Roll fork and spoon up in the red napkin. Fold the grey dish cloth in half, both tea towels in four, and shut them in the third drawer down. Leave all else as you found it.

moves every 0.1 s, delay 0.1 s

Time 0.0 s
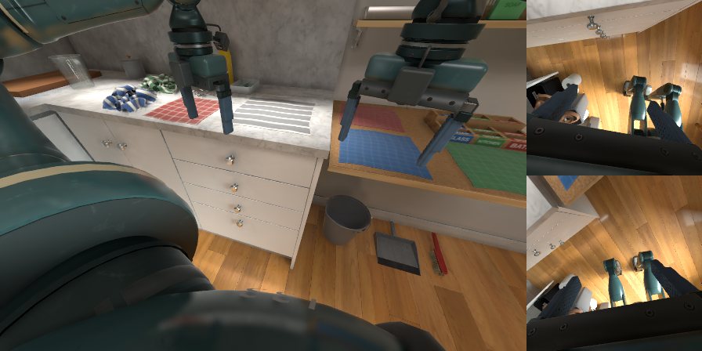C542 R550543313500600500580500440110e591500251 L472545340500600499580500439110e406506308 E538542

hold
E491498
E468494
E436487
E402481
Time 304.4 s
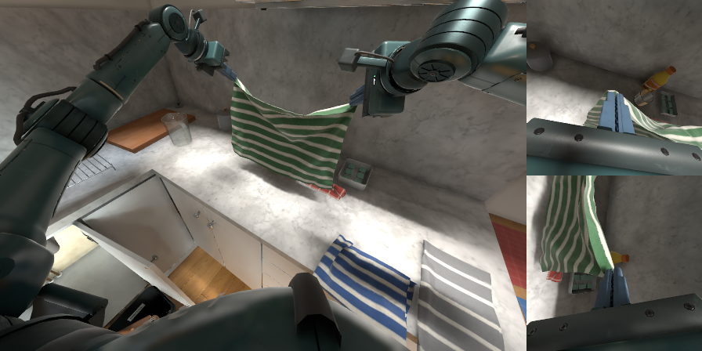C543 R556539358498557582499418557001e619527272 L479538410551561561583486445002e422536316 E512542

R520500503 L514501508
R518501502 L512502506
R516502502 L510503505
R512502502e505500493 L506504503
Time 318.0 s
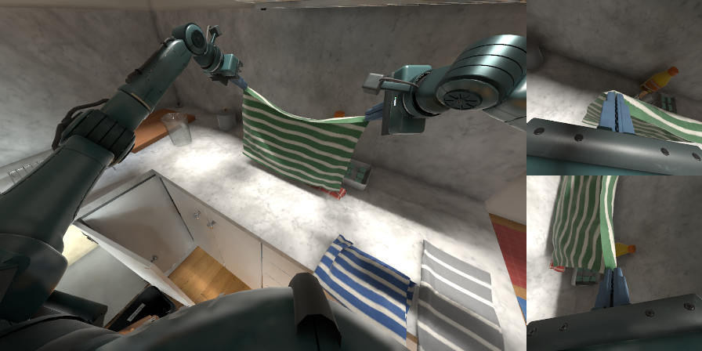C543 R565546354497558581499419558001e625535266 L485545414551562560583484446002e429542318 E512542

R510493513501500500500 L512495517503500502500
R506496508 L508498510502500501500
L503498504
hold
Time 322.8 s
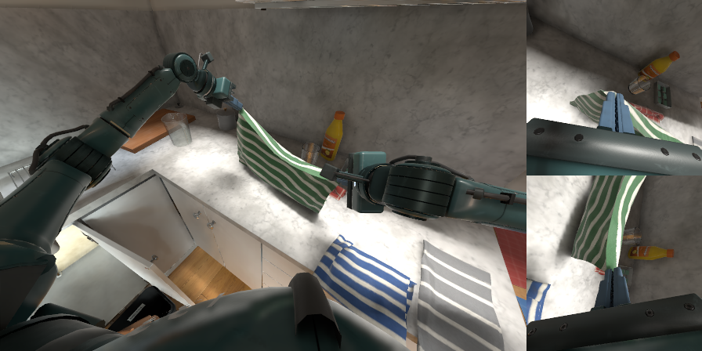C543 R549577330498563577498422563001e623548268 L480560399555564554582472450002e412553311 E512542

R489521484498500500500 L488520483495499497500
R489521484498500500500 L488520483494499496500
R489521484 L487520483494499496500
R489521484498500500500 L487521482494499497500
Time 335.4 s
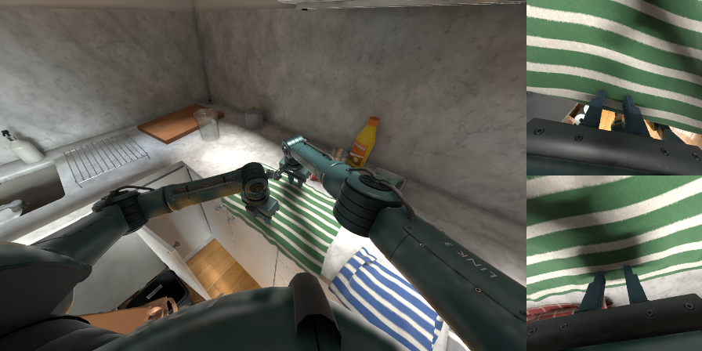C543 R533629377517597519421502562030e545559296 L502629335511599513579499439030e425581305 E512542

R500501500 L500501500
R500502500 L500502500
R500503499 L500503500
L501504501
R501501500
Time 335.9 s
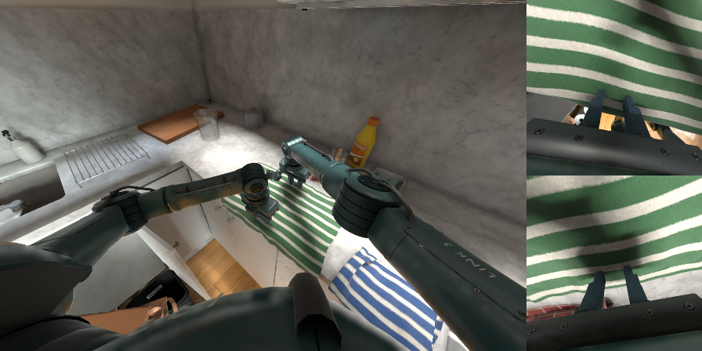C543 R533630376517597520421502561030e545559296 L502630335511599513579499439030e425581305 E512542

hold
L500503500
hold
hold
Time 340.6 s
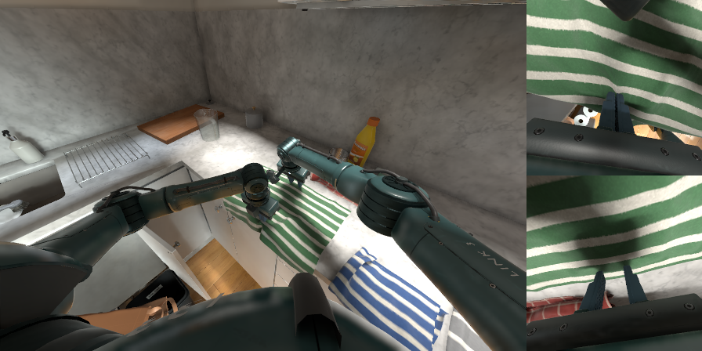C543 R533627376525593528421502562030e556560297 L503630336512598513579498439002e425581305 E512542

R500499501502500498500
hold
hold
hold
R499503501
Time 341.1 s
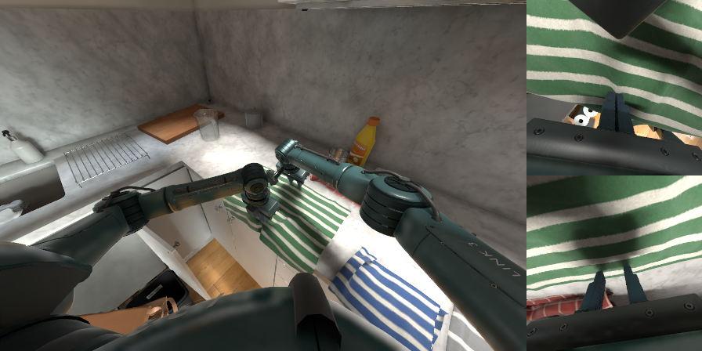C543 R533626376527591531421502562030e557560297 L503630336512599513579498439002e425581305 E512542

R499505501
R499506501499500500500
R500506500
R500504500
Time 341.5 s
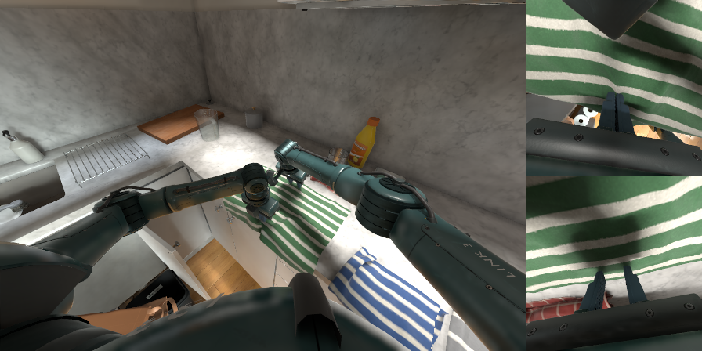C543 R533628377527591530421503562030e556561297 L503630336512599513579498439002e425581305 E512542

hold
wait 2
R500501500
R500502500
R500504501
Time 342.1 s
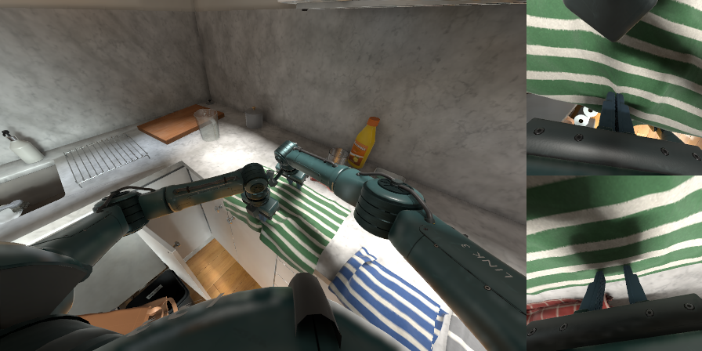C543 R533629376527592530421503562030e555562297 L503630336512599513579498439002e425581305 E512542

R500504501
R500503500
R500504500
hold
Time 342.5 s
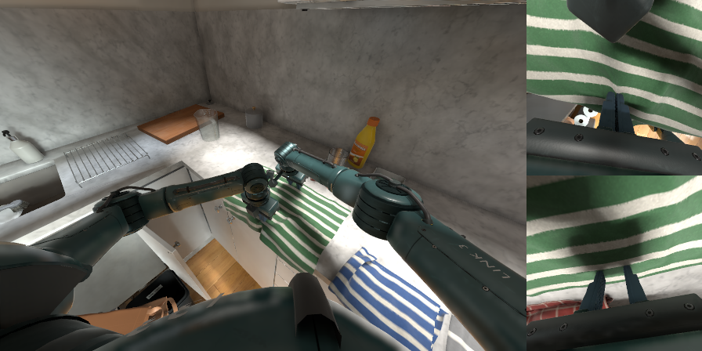C543 R533630377527591530421503562030e554562297 L503630336512598513579498439002e425581305 E512542

hold
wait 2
R500503500499500500495
hold
R501503500500500499495
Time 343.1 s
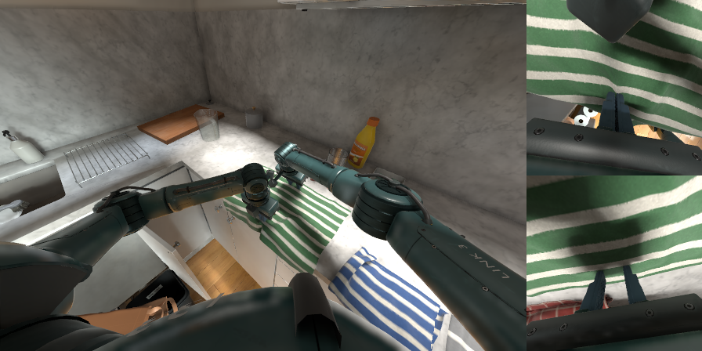C543 R532630377527591530421503562025e554562297 L503630336512598513579499439002e425581305 E512542

hold
R502504500499500500495
hold
R501504499499500500495
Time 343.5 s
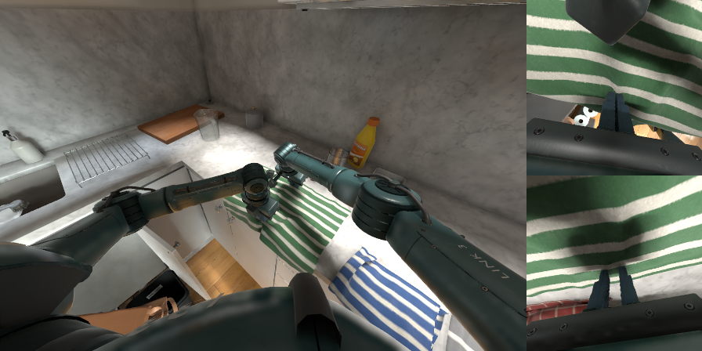C543 R532630377527591531421503562015e554562297 L503630336512598513579498439002e425581305 E512542

hold
R501503500500500500497
hold
R501504500499501500497
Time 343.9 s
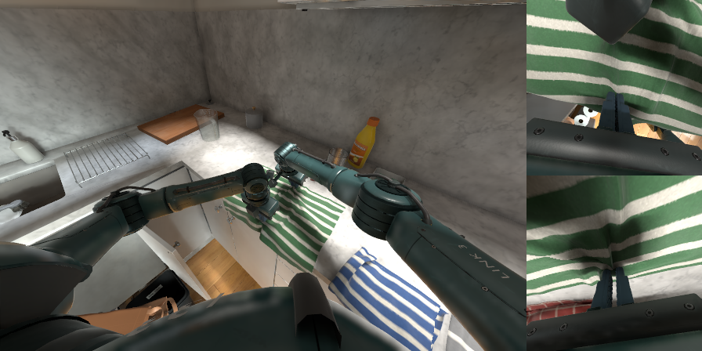C543 R532630377527591531421503561008e554562297 L503630336512598513579498439002e425581305 E512542

hold
R501503500500500500497
hold
hold
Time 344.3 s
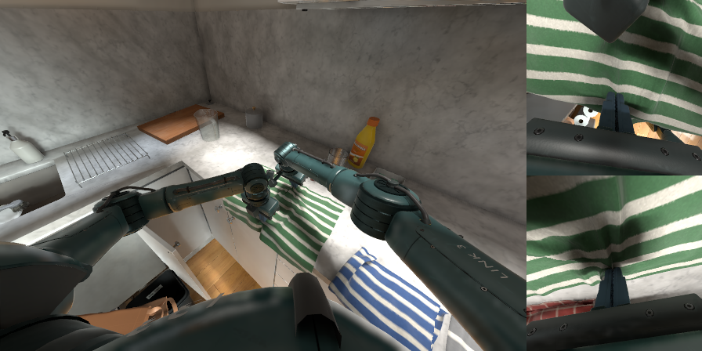C543 R532630377527591530422503562001e554562297 L503630336512598513579498439002e425581305 E512542

R501504500499500500505
hold
hold
hold
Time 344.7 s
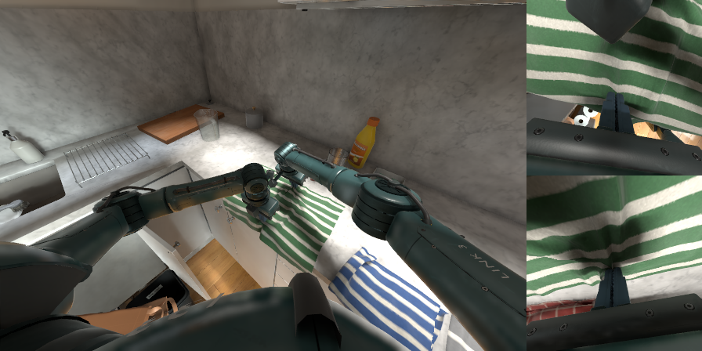C543 R532630377527592530421503562002e554562297 L503630336512598513579498439002e425581305 E512542

hold
R501503500
hold
hold
R501504500
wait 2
R501496500500500500500 L499496500500500501500
R501487500 L499487500501500501500
R502479501501500500500 L500480501
R501477500502500501500 L500477500502500500500
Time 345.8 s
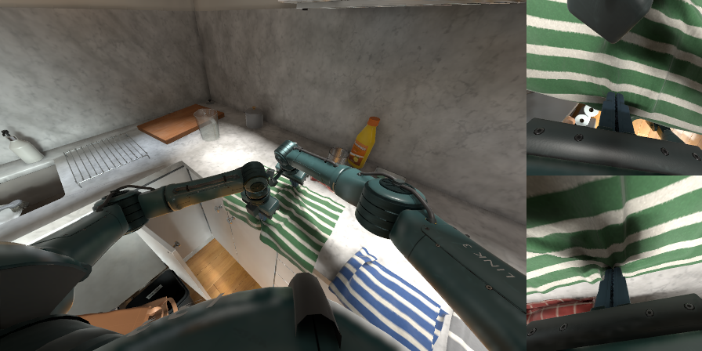C543 R533627376527592530421503562002e556561297 L502627335511598513579499439002e425580305 E512542

R501474501 L500474501502500501500
R501472501501501501500 L500473502
R501470502502501502500 L501470503502501502500
R501468503503501503500 L500468504504501502500
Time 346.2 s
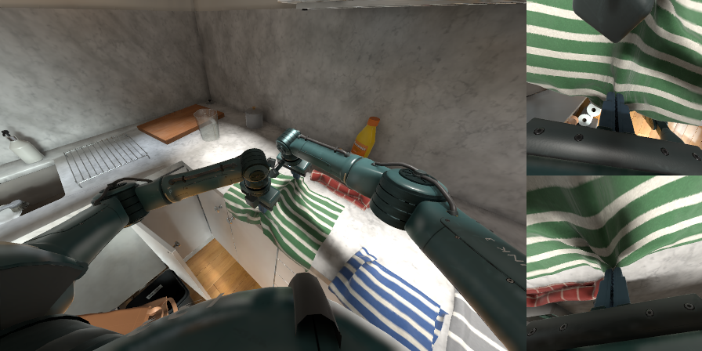C543 R533616377526591532421500562002e562556298 L502617336510598516579502439002e425577308 E512542

R501465505503501504500 L500465506504501502500
R502465506503502504500 L500464508504502503500e506479511
R502464507504502504500 L500464510504502503500e504470513
R503464507504501504500 L500464510505502503500e503461514
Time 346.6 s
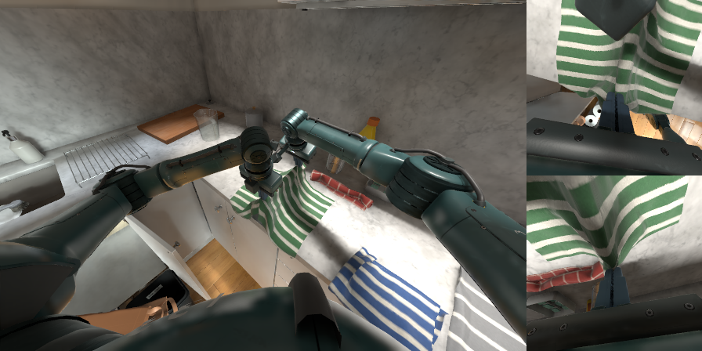C543 R533602379522591535423494563002e567550299 L502602339507597521577508437002e428570312 E512542

R503465506504501505500 L500465509505501503500e500464511
R503466505504501505500 L500466508505502503500e503464509
R503469504504501504500 L501469507505502503500e501468506
R503472504503501504500 L501471506505502502500e501469504
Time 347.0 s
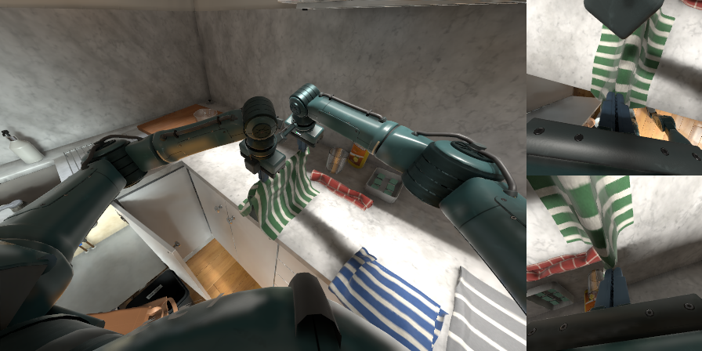C543 R535587381516590540425485564002e571544299 L502587343503596528575516436001e428554317 E512542

R503474504503501504500 L501474505504501502500e501472503
R502477503503501503500 L500477505504501502500e502475503
R502479502503501503500e505489499 L501479504503501502500e503476502
R502481502502501503500 L501481503503501502500e501478500
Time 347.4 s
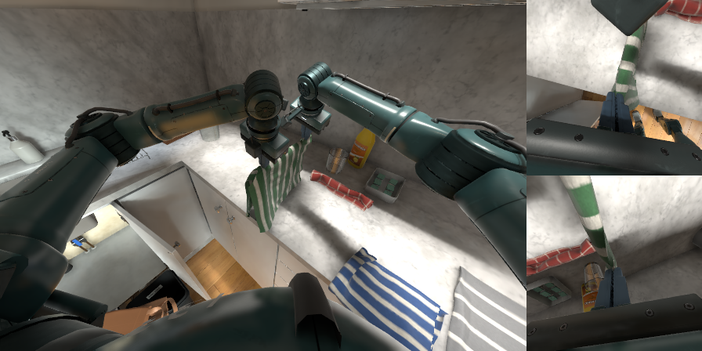C543 R536576383512589544427478564002e574539299 L502576345501594534573523436001e429542318 E512542

R502488501 L501488502502501501500e502487500
Le501497500
hold
hold
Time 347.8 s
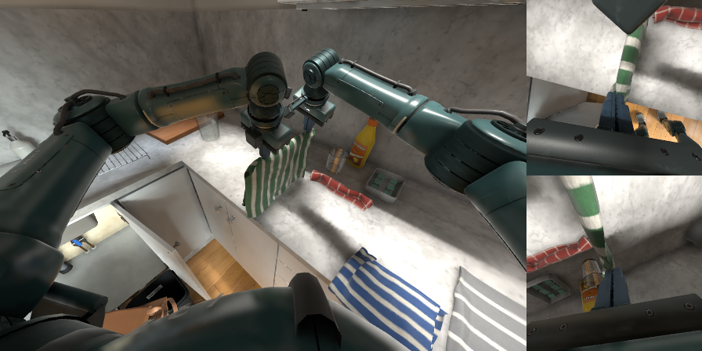C543 R536571383510588546428475564002e575536298 L503571346500593537572526436001e430536319 E512542

hold
hold
hold
R499501500
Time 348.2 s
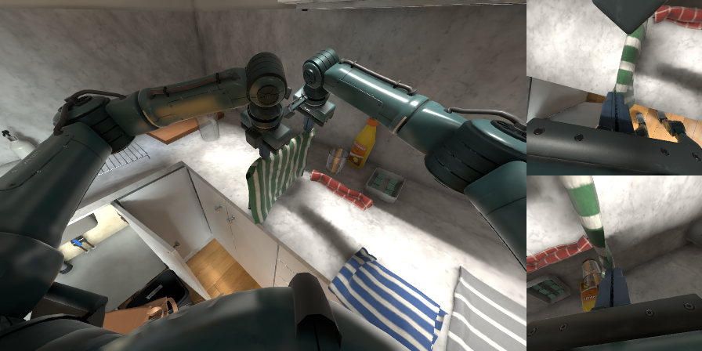C543 R536571383510588546428475564002e575536298 L503571346500593537572526436001e430536319 E512542

hold
hold
hold
hold
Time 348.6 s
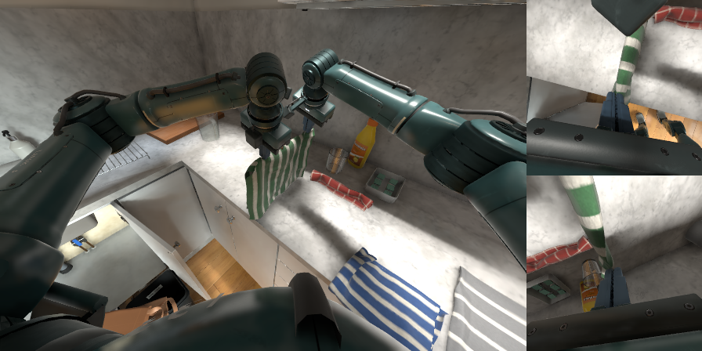C543 R536571383510588546428475564002e575536298 L503571346500593537572526436001e430536318 E512542

hold
hold
hold
hold
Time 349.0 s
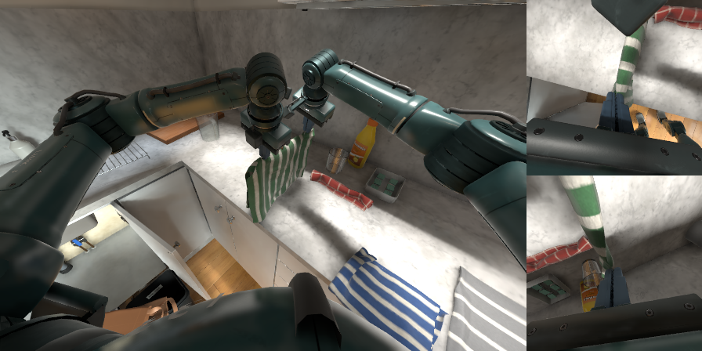C543 R536571383510588546428475564002e575536298 L503571346500593537572526436001e430536318 E512542

hold
hold
hold
hold
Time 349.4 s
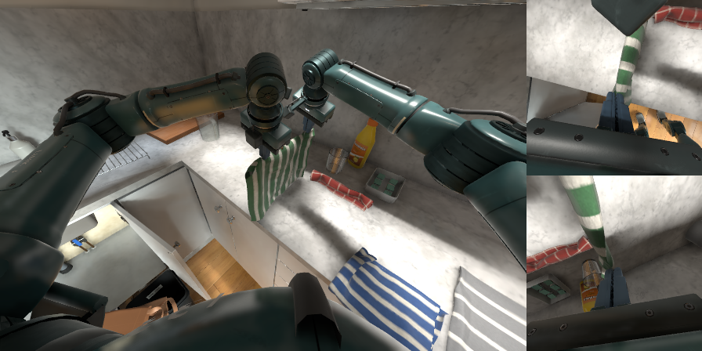C543 R536571383510588546428475564002e575536298 L503571346500593537572526436001e430536318 E512542

hold
hold
hold
hold
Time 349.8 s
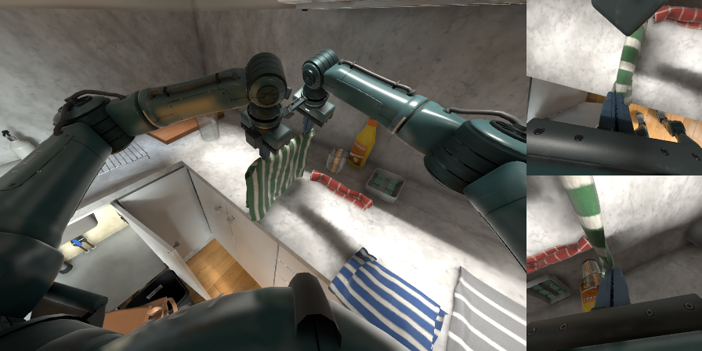C543 R536571383510588546428475564002e575536298 L503571346500593537572526436001e430536318 E512542

hold
hold
hold
hold
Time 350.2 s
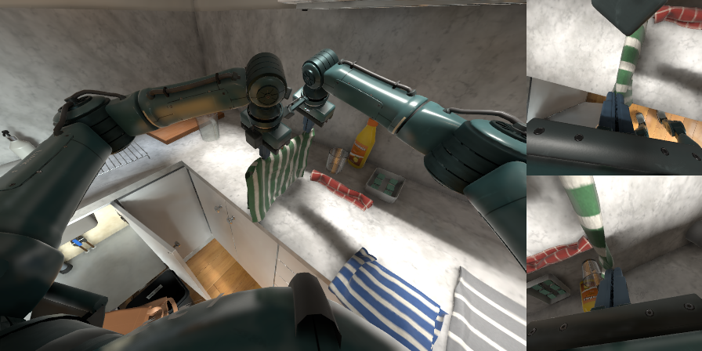C543 R536571383510588546428475564002e575536298 L503571346500593537572526436001e430536318 E512542

hold
hold
hold
hold
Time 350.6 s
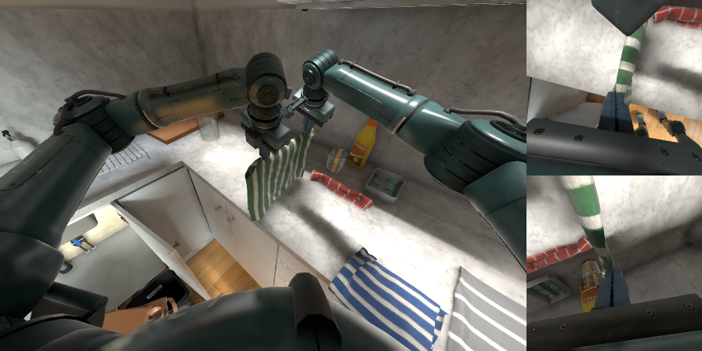C543 R536571383510588546428475564002e575536298 L503571346500593537572526436001e430536318 E512542

hold
hold
hold
hold
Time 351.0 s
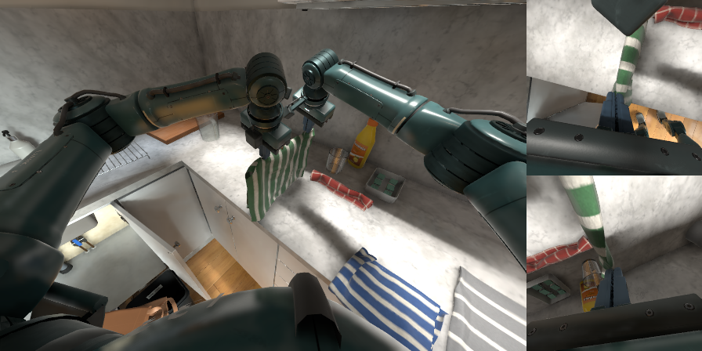C543 R536571383510588546428475564002e575536298 L503571346500593537572526436001e430536318 E512542

hold
hold
hold
hold
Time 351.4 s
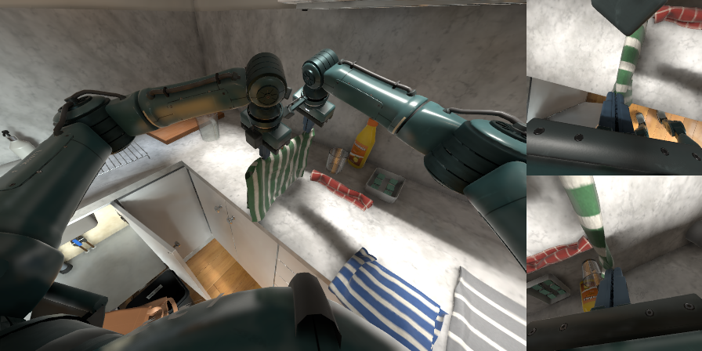C543 R536571383510588546428475564002e575536298 L503571346500593537572526436001e430536318 E512542

hold
hold
hold
R504504495501500501500 L503504495500500501500
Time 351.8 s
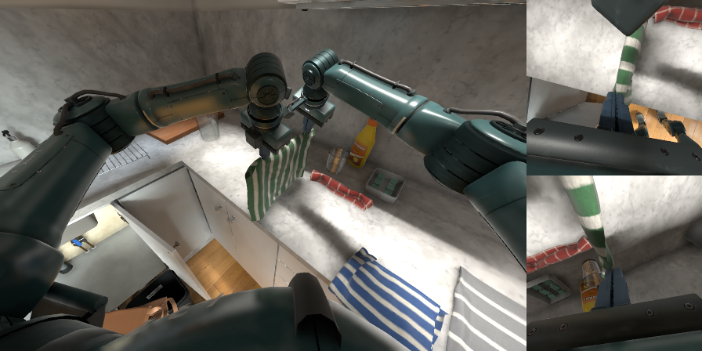C543 R536571383510588546428475564002e575536298 L503571346500593537572526436001e430536318 E512542

R507509491 L506509491501500501500
R509511489501500502500 L509511489501500502500
R509510489501500502500 L509510489
R509510489501500502500 L509510489500500502500
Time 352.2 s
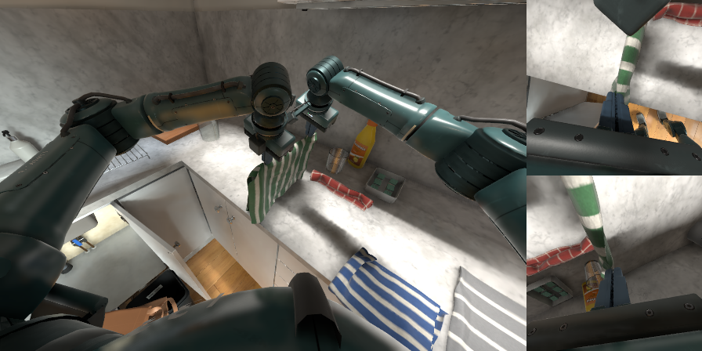C543 R539574380508588547428472564002e583540296 L505574342498593538572528436001e433538319 E512542

R509510489500500502500 L509510489501500502500e510494501
R510510489501500502500 L511510489501500502500e511487501
R511510489501500502500 L511509490501500502500
R512509489501500502500 L512510489501500502500
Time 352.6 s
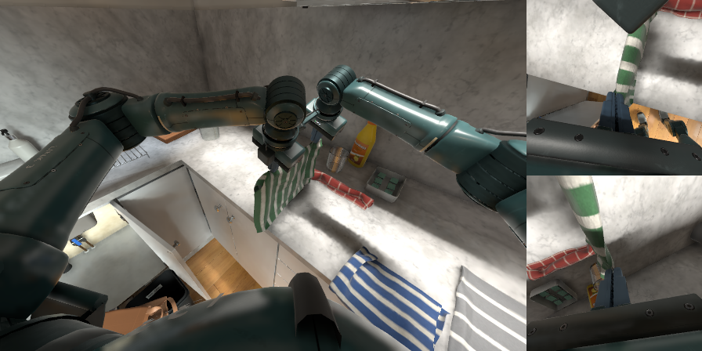C543 R543577376506588548429470564002e590542294 L509577338495592539571530436001e437535320 E512542

R513512488501500502500 L512512488501500502500
R513511489501500503500 L513510488501500502500
R513510488501499503500 L514510488501499502500e520494500
R513511488501499502500 L513511488502499502500e521489499
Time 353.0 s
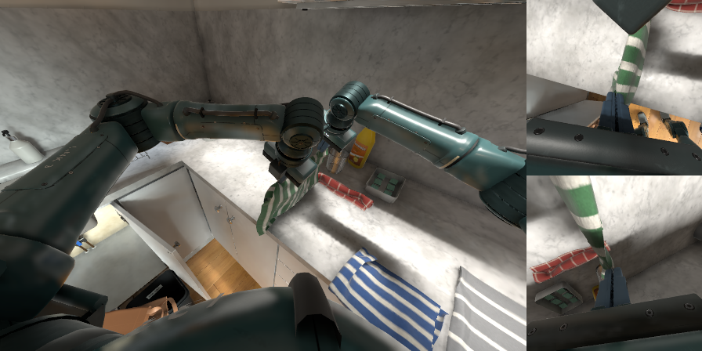C543 R548583371503587549430467563002e598547290 L514583333493591540570533437001e444536321 E512542

R513512488501500502500 L513512488502500502500e520493499
R513514488501500503500 L513513488501500502500e521501499
R513515488501500503500 L512515489501500502500e520507499
R513516488501500502500 L512515489501500502500
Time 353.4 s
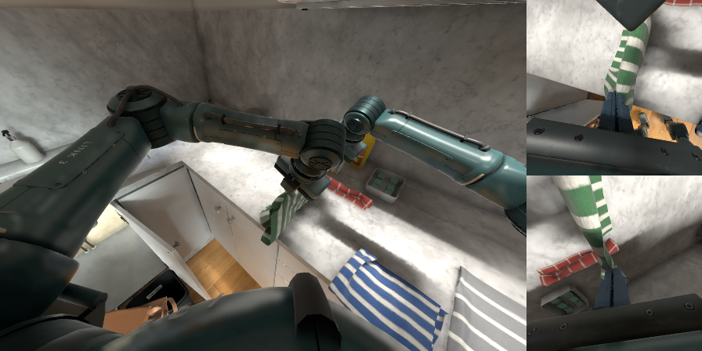C543 R554588366499586551431463562002e606551284 L520588328489590542569537438001e452534321 E512542

R512516488501499502500 L512516488502500502500
R512517488501499503500 L512517488502500503500
R513517489501500503500 L513517489
R513517489501500502500 L513517489501500502500
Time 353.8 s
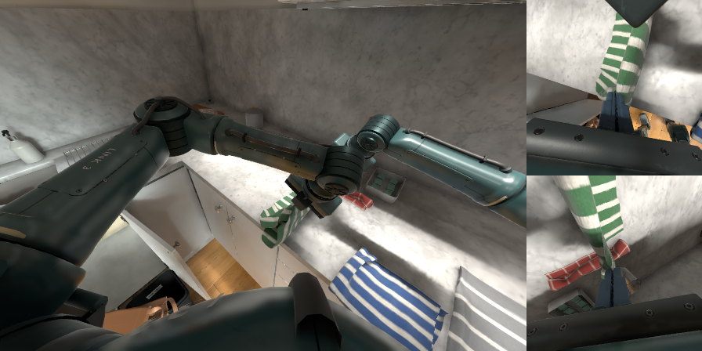C543 R559595361496585552432459561002e613555278 L525594324486589544568541439001e461538320 E512542

R511517489501499502500 L512517489501500502500
R511517489501499503500 L511517489502500502500
R511517490501500503500 L511517489502500502500
R511517490501500503500 L511517490502500503500
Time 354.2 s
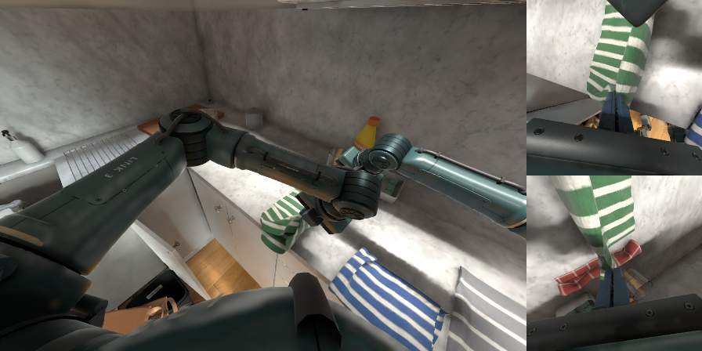C543 R564602356492584553433456560002e619559271 L531602319483588545567544440001e469542318 E512542

R511516490501499502500 L510516491
R510516490501499502500 L510516491501500502500
R509516491501499503500 L510516491501500502500
R510516492501500503500 L510516491502500502500
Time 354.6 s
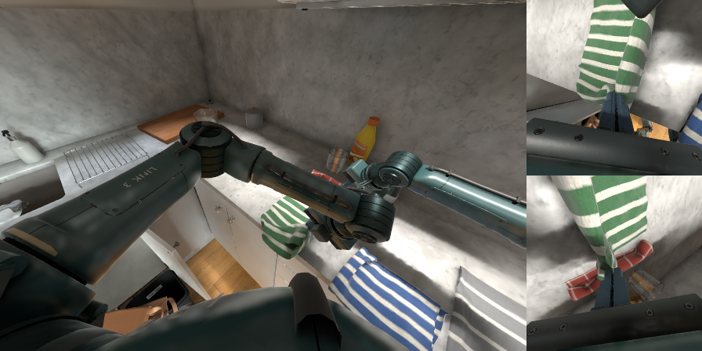C543 R569609352489583554434453559002e623561264 L535609315480586547566547441001e477546315 E512542

R510516491501500502500 L509515492502500502500
R509515491501499502500 L509515491501500502500e518506490
R509514492501499503500 L509514492501500502500
R509514492501500503500 L509513492502500502500
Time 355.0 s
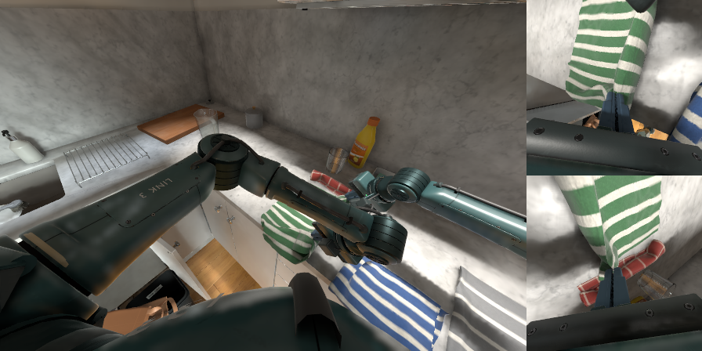C543 R573616349485582555436449558002e626563258 L539616311477584549564551442001e484550312 E512542

R509514492501500502500 L508514492
R508513492501499502500 L508513492502500501500
R508512492501499503500 L508513493502500502500
R509513492 L509513492e511513489
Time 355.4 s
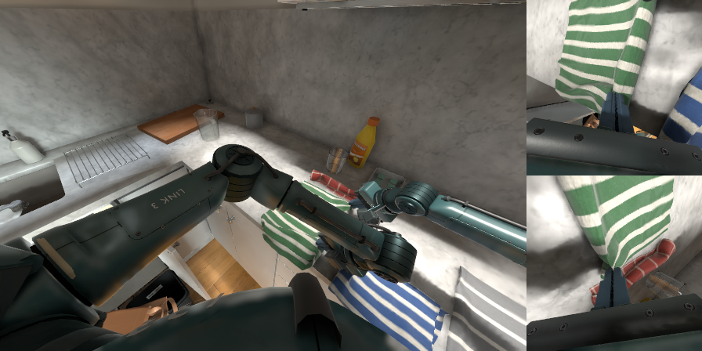C543 R577621345482580556437446556002e628565252 L543621308475582551563554444001e490554308 E512542

R508512493501499502500 L508511493501500501500e509513490
R504507496 L504507496
L501503498
L500500500
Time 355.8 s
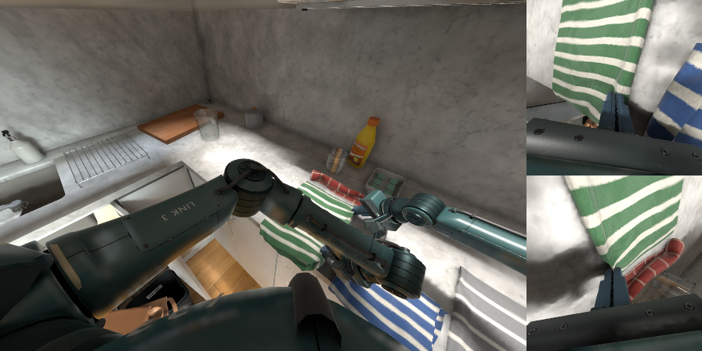C543 R580626343479579557438444555002e630565248 L546626305473581552562556445001e494558304 E512542

R500500500
hold
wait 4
R500500500500500500529 L500500500500500501529
hold
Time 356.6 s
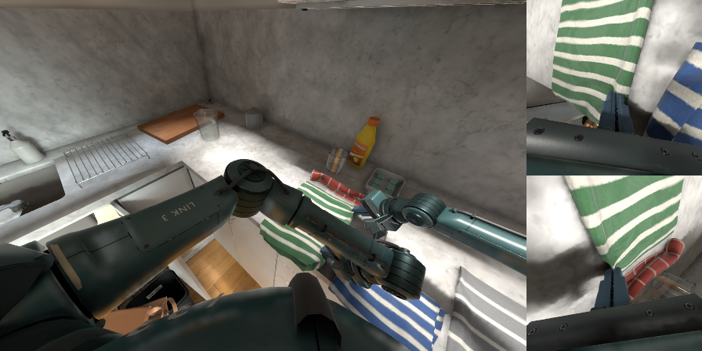C543 R580626343479579557438444555002e630565248 L546626305474581552562556445001e494558304 E512542

hold
hold
hold
hold
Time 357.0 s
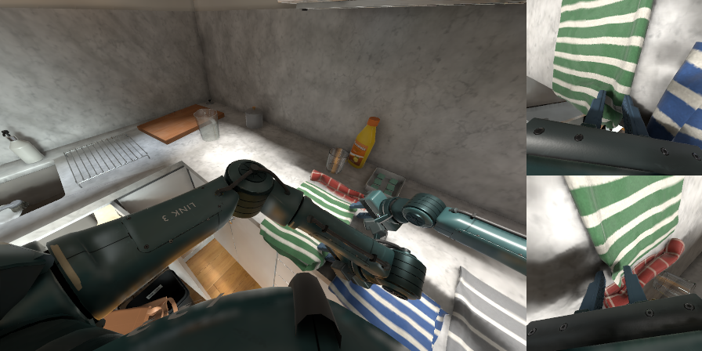C543 R580626343479579557438444555031e630565248 L546626305473581552561556445030e494558303 E512542

hold
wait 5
R504490494498500500500 L502489496497499497500
R507480489497500500500 L504479493494499495500
R506478489496501499500 L503477493493501495500
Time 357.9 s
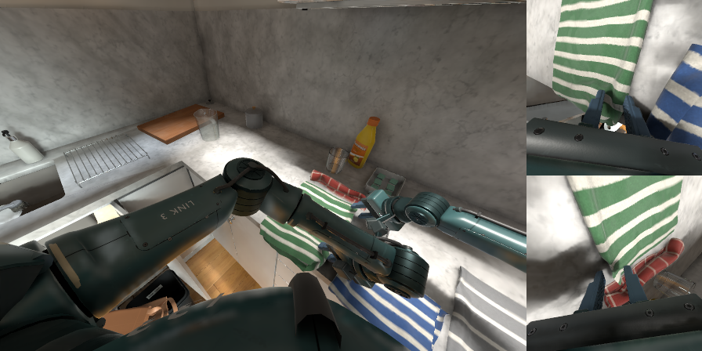C543 R581623341479580556438445556031e630564248 L547623304475583549563553443030e494558304 E512542

R502483492495502500500 L501481496493503497500
R500485494494506501500 L499483501493506499500
R499487495494509502500 L498485504494509501500
R498487496494510503500e500493506 L496486506494511501500
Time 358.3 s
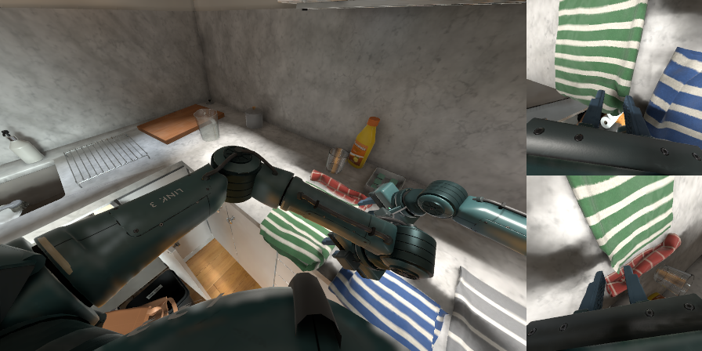C543 R582616338482584551442449564031e632560246 L547615303481589542561544435030e489554308 E512542

R497488496493511503500 L494486509493511501500
R497489495492511503500 L492486513492511502500
R497489495492512503500 L491487515492512502500
R498490494492512503500 L490489515492513502500
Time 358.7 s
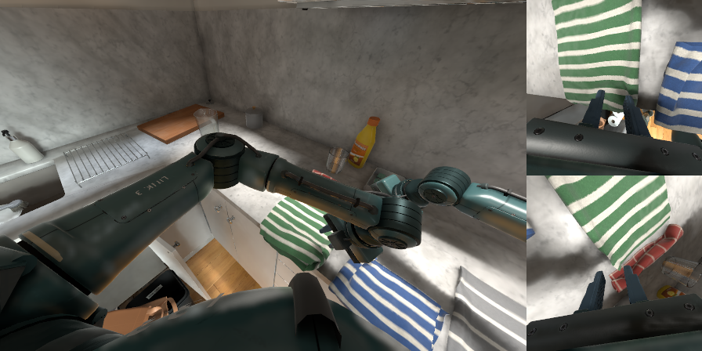C543 R581610336486589544455454577031e632557249 L544608308486592535548538421030e482550313 E512542

R497490495492512503500 L489491516492513502500
R496492494492513503500 L490493517492513502500
R496494494491514503500 L490496517493514502500
R495496493492514503500 L492497516494515501500e482495506
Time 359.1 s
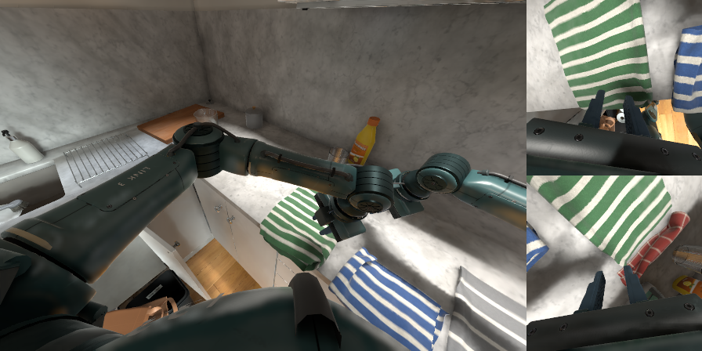C543 R580607333490593536473463589031e631556252 L540605314490596527531529409030e473547317 E512542

R495496493493514502500 L492498516495515501500e481493506
R494497493494515501500 L492499517496515501500
R493498494494515501500 L493499517496516501500
R492497495494515501500 L493498518496516500500
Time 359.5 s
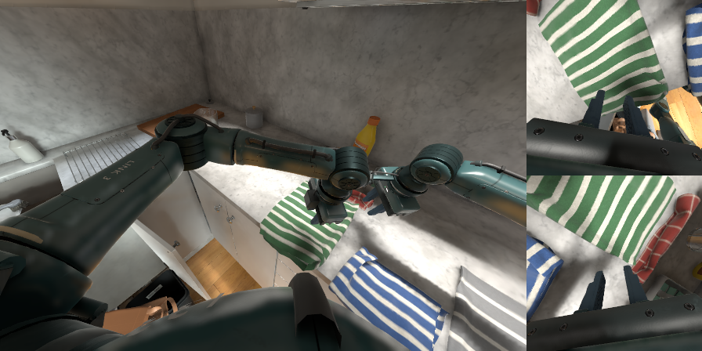C543 R577605330495596528494472596031e629556256 L536604321494597522509522403030e465544319 E512542

R491498495494515501500 L493499518496516500500
R490498496495515501500 L493500518496515501500
R489498496495515501500 L494499518496515501500
R489499496495514501500 L494499517496515500500
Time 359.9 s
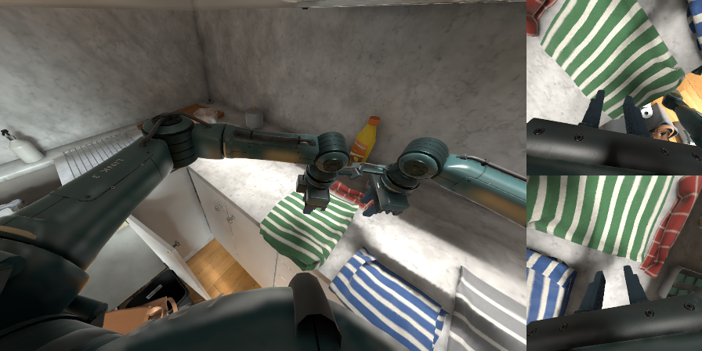C543 R574604328499598520516480597031e626556261 L533603329498599516486516402030e459544320 E512542

R489499496495513501500e492498512 L494499517496514500500
R488499496495513501500 L495500517497513501500
R488499497495513501500 L496500516497513501500
R488500496495512501500 L495501515497513500500
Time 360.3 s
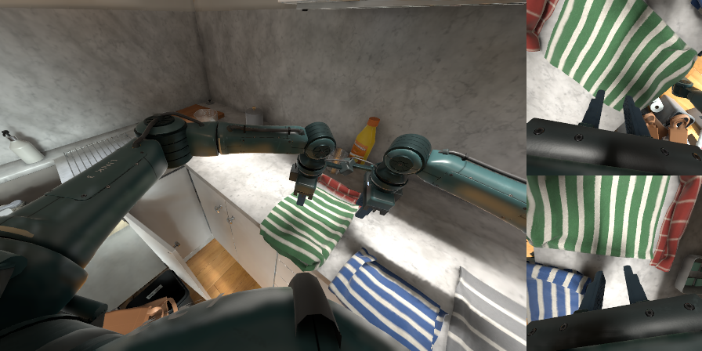C543 R569604326501599513535487593031e623557266 L531604336501599511466511406030e456545321 E512542

R488499497496511501500 L495500516497512500500
R488499497496511501500 L495500515497511501500
R488500497496511501500 L496499515497511501500
R489500497496511500500 L497499514497511500500
